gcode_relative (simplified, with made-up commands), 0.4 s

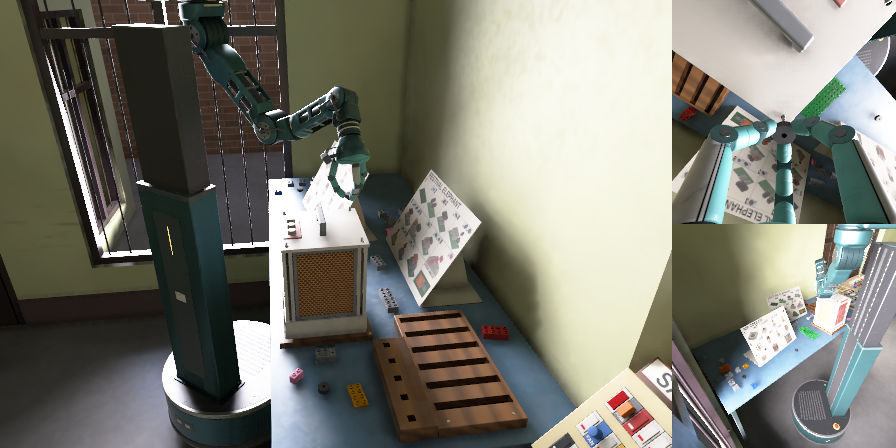R 16 -535 1089, 0 0 -100, 67 74 0, 21, tips 0 -18 152, 17 10 151, -17 10 152. Base. Camera -978 -1102 1565, 76 47 -44, 52 -85 -1

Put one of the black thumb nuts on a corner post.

G91 G1 X-0.1 Y-1.3 Z-17.0 A0.0 B0.0 C0.0 S6.8
M100 (index) 1.0 0.0 0.0
